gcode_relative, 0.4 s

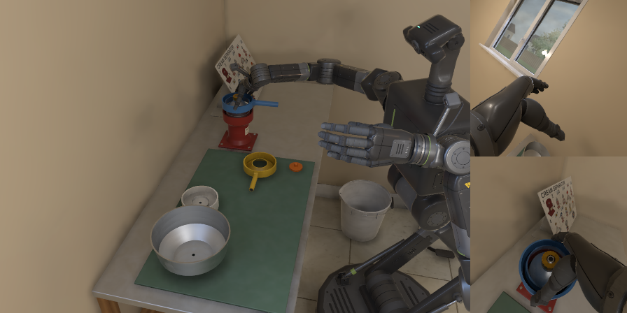R 502 -579 201, 46 -10 -88, -23 -97 -1, 96, tips 16 -24 117, 21 117 118, 4 117 119, -12 114 118, -28 107 100. L 415 308 601, 66 -75 -10, -72 -59 -36, 96, tips 15 12 123, 21 -106 124, 4 -106 125, -13 -107 122, -28 -104 102. Base. Camera 718 999 1064, -10 -80 -59, -99 15 -3

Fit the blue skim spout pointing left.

T1 G91 G1 X-0.6 Y1.2 Z-6.8 A0.0 B0.0 C1.0 S96.0
